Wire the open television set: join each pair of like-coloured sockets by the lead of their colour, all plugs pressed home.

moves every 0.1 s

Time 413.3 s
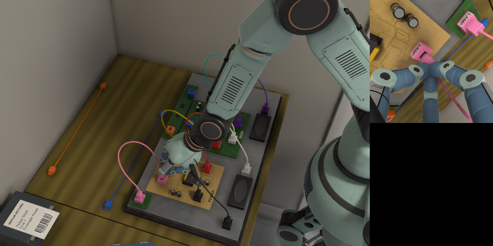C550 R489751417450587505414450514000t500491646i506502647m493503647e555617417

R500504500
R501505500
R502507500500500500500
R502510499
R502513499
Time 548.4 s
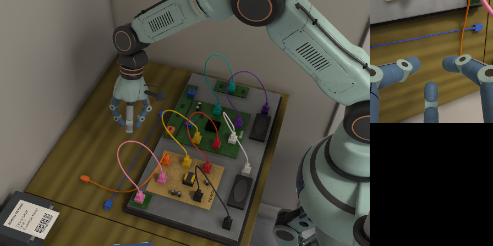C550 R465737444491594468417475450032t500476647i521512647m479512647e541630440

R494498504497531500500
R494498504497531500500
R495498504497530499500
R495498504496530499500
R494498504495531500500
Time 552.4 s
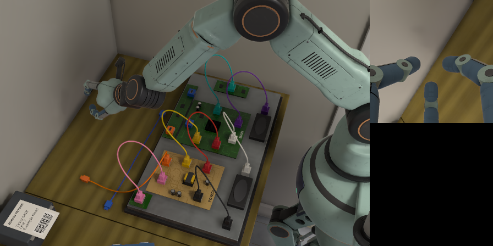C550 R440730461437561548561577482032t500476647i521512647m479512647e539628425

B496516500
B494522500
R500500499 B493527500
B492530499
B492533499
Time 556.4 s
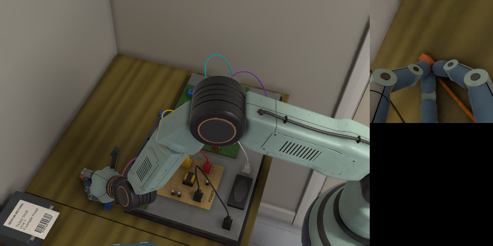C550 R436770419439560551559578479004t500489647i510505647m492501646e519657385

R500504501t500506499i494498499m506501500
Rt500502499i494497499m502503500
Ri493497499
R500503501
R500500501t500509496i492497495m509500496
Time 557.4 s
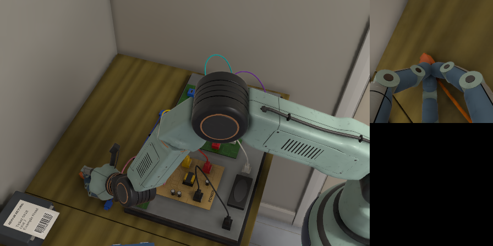C550 R436766419439560552559578478000t500492647i506503648m493502647e520653385

R500476500
R500471500
R500468500
R500469500
R500469501
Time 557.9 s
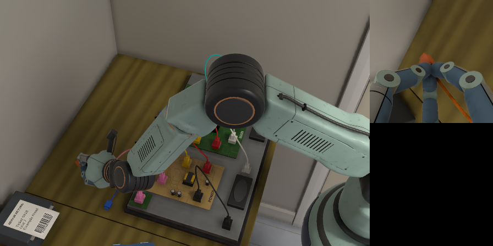C550 R436750419439560551559578478000t500492647i506504648m493502647e526642384

R500469501
R500469500
R500471500
R500483500
R500495500
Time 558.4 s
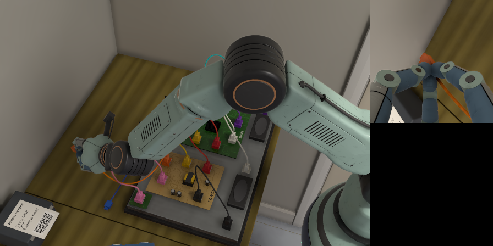C550 R436736419439560551559578479000t500492647i506504648m493502647e532632384

hold
R500500500
R500497500499499500500
R501485501496495501500
R504474504492492501500
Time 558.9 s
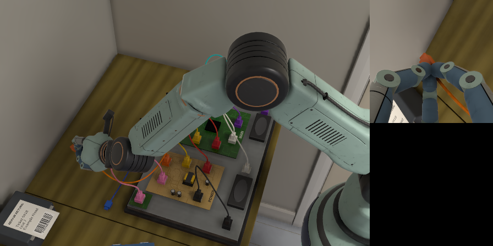C550 R436733419437561548559578479000t500492647i506504648m493502647e535630385

R513473511487489498500
R521480518484486495500
R528492523483486491500
R533502526483488487500
R532507527484489485500
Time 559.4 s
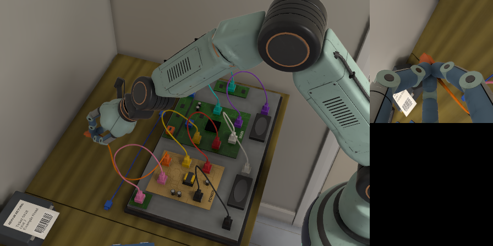C550 R446725427437575518571566474000t500492647i506504648m493502647e548619397

R533511527486489483500
R532512527488490480500
R531512526489490478500
R530513525491490476500
R529514525493490474500
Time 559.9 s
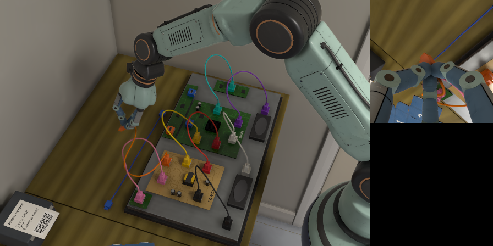C550 R466732442472595487595525480000t500492647i506504648m493502647e547626411

R528514524495492473500
R527513523497493472500
R526513521499494471500
R524514520501496472500
R521516518503498472500
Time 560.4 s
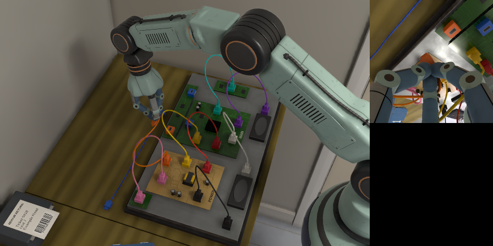C550 R482738454520596482597479491000t500492647i506504648m493502647e536648421

R519517515505499474500
R513520509504499480500
R507521505503500486500
R503514502502500493500
hold
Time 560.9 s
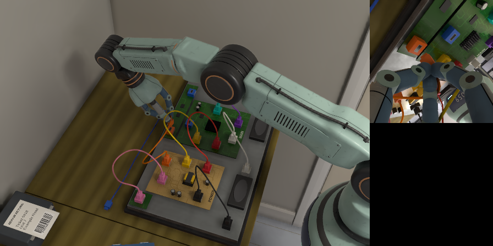C550 R490747461554584488583445489000t500492647i506504648m493502647e528671424

hold
hold
hold
hold
R500500499499494500500
R500500499499489501500
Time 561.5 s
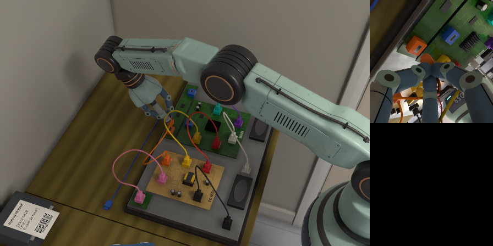C550 R490747461554584489583445490000t500492647i506504648m493502647e528670423

R499500498500487502500
R499500498500486502500
R499500498499486502500
R500501499499487501500
R500500499500492501500
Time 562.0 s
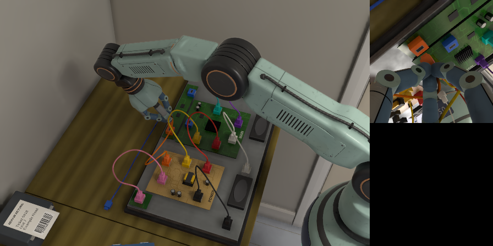C550 R490748460553585503584448514000t500492647i506504648m493502647e528662419

hold
hold
hold
hold
R500504500500501500500
R500507501500502501500
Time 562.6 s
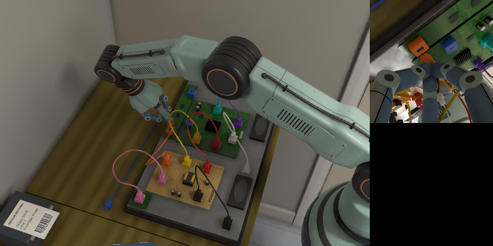C550 R490748460552585504584448515000t500492647i506504648m493502647e528661419

R500507501
R500505500
hold
R500501500
hold
hold
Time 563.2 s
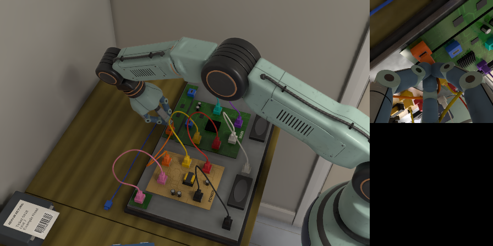C550 R490751460551586503585449514000t500492647i506504648m493502647e528662419

hold
R500502500
R500503500499500500500
R499504500
R499505500
R499506499
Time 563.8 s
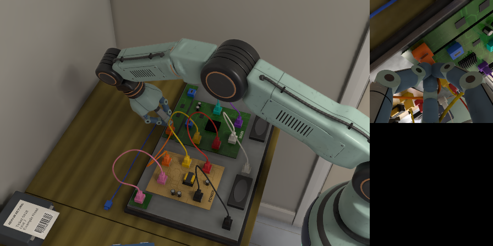C550 R490752460551586503585449514000t500492647i506504648m493502647e527664420

R499509499
R499511500
R499512500
R499512500m510495495
R500514500
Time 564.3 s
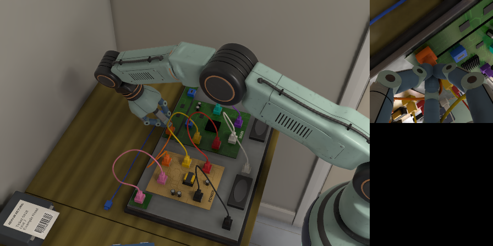C550 R489753460551586503585449514000t500494646i506507648m493505647e527667420

R500514500
R501514500
hold
hold
hold
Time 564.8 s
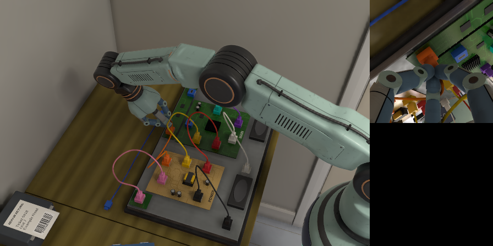C550 R488754460552585503584448514000t500495646i506509648m493507647e526667420

R502510501
R503506501
R503502501
R503499500
R502498500
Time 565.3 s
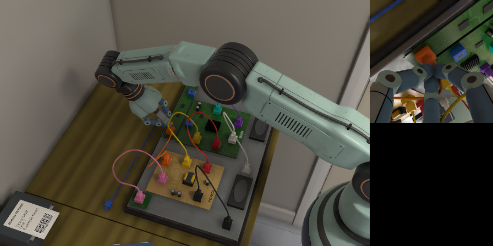C550 R489753460552586503585449514000t500494646i506505648m493503647e527665419

R501498500
hold
hold
R500499500
Rt500501498i497497496m504499496
Rt500491500i507503499m494505499
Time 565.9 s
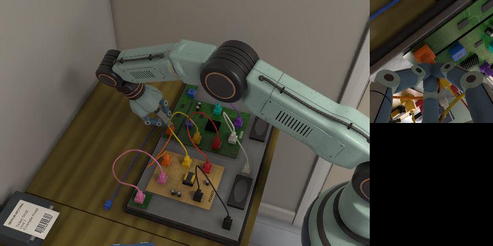C550 R490753460551586502585449514000t500492647i507504647m493502647e527664420

Rt500485500i513507499m487509499
Rt500486500i514508500m486510500
Rt500491500m487509500
Ri505503500m491506500
Rm494504500
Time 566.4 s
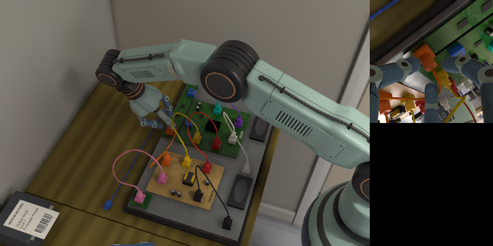C550 R489752460551586502585449514032t500477646i520511646m478512646e527664420

Rm496503501
Rm498502501
R499497500m500501501
R491484500m501500501
R482471500500499500500m502499501
R482469501497492499500
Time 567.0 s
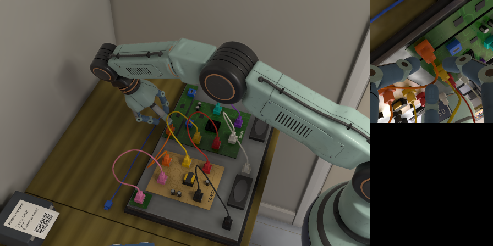C550 R486746460551586503585449515034t500476647i521512646m476514647e527665419

R486475502493484498500m503498499
R492485503491478497500m503498499
R496492502489474497500
R498495502488473496500m501499500
R499496503488472496500
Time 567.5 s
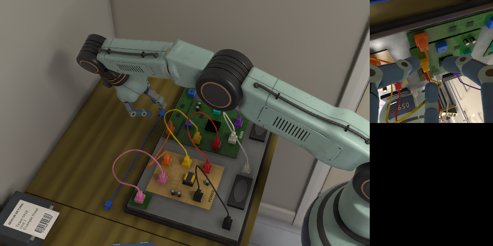C550 R481737461553584509567452556032t500476647i521512646m480512646e525669417

R500497504488473495500
R501497505488473495500
R501498505488473494500
R501498505488473494500
R502499505487473493500
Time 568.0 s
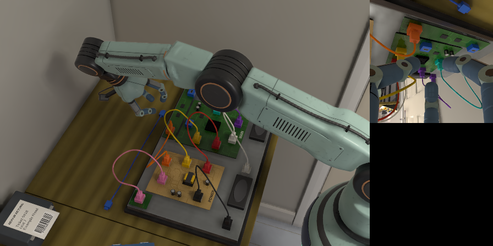C550 R482736464554582518524464590032t500476647i521512646m479512647e524667416

R502499505487473492500
R502501505488473492500
R502502505488473492500
R502502505487474491500
R502503504487475491500
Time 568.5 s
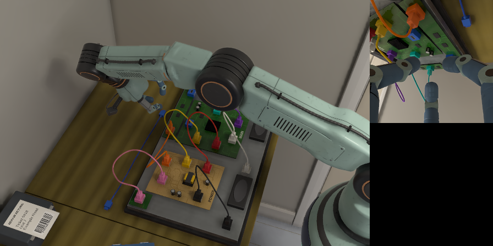C550 R483736467555579526477484596032t500476647i521512646m479512647e524665415

R501505504487474490500
R501505503487474490500
R501505502487475489500
R501505502487475489500
R501507501487475488500
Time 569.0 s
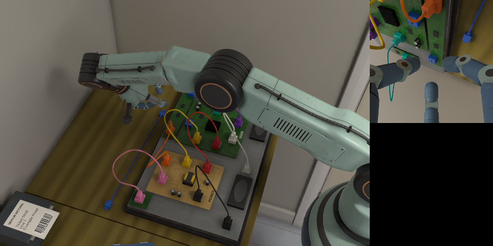C550 R483739469556575535431519570032t500476647i521512646m479512647e524665413

R500506500487476487500
R500506500487476487500
R500507500487476487500
R500507500487477486500
R500506500487477486500
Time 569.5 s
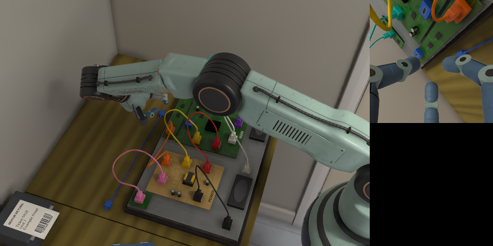C550 R484742469557570543418551526032t500476647i521512646m479512647e523666411

R500506500487477485500
R500506500487477485500
R500507500486478484500
R500506499486478484500
R500507499487479484500
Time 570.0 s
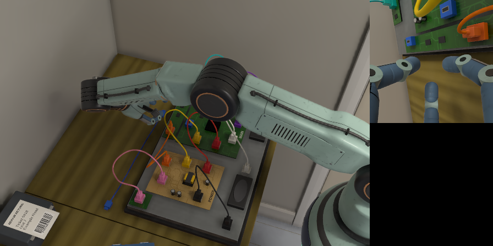C550 R484745470557566549433572482032t500476647i521512646m479512647e522668410

R500506500488481484500
R500505500490483486500
R500504500492487489500
R500502500495493494500
hold
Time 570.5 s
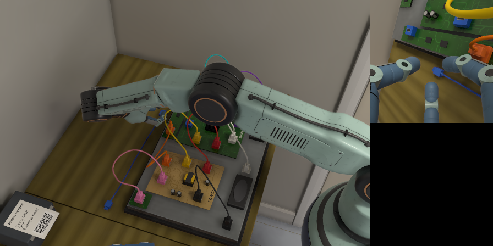C550 R484748470557561554463579450032t500476647i521512646m479512647e521670408

R500500500
hold
B500499500
B503494500
B507487500
B510480500
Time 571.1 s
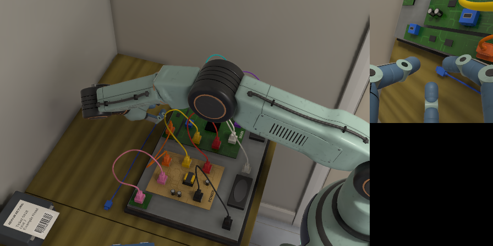C550 R483748473557561555463579450032t500476647i521512646m480512647e520670411

B511477500
B510481501
B506489501
hold
hold
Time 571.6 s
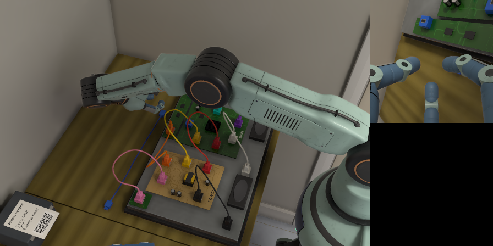C550 R482748481557561554463578450032t500476647i521512646m479512647e519670420

hold
hold
hold
hold
hold
R500517500
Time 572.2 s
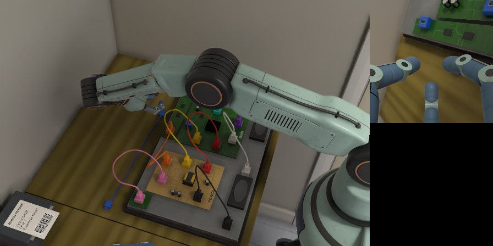C550 R482748481557561554463578450032t500476647i521512646m479512647e519670420

R501533500
R501540500
R501536500
R500523500
R500508500
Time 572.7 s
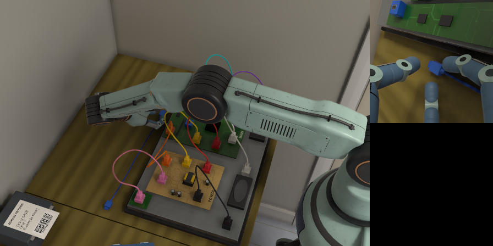C550 R482765481557561554463579450032t500476647i521512646m479512647e517683421

hold
hold
R501504499500499499500t500505500i496498500m504497500
R501508499500498499500
R501509499t500505500m504497500
